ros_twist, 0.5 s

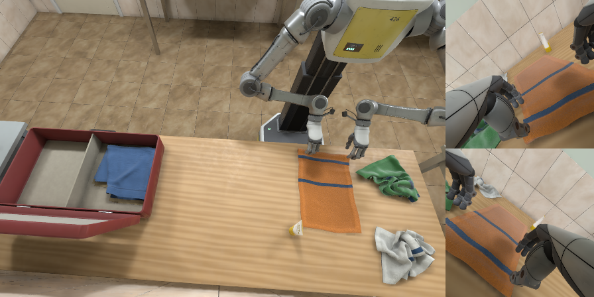R 413 -120 91, 18 0 -98, 98 -1 18, 43, tips 14 22 134, 25 80 135, 6 81 136, -11 81 132. L 426 74 92, 18 -1 -98, -98 1 -18, 42, tips 14 -21 134, 25 -80 135, 7 -80 135, -11 -80 131. Base. Camera 969 -557 1117, -45 -2 -89, -6 100 1

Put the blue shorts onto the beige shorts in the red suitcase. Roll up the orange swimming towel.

right_twist: {linear: {x: -0.014, y: 0.000, z: -0.003}, angular: {x: -0.01, y: -0.14, z: 0.00}}
right_gripper: {position: 0.043}
right_thumb: {thumb_x: 0.000, thumb_y: 0.000, thumb_z: 0.000}
right_index: {index_x: 0.000, index_y: 0.000, index_z: 0.000}
right_middle: {middle_x: 0.000, middle_y: 0.000, middle_z: 0.000}
right_ring: {ring_x: 0.000, ring_y: 0.000, ring_z: 0.000}
left_twist: {linear: {x: -0.016, y: -0.001, z: -0.002}, angular: {x: 0.00, y: -0.14, z: 0.00}}
left_gripper: {position: 0.042}
left_thumb: {thumb_x: 0.000, thumb_y: 0.000, thumb_z: 0.000}
left_index: {index_x: 0.000, index_y: 0.000, index_z: 0.000}
left_middle: {middle_x: 0.000, middle_y: 0.000, middle_z: 0.000}
left_ring: {ring_x: 0.000, ring_y: 0.000, ring_z: 0.000}
cmd_vel: {linear: {x: 0.000, y: 0.000}, angular: {z: 0.000}}
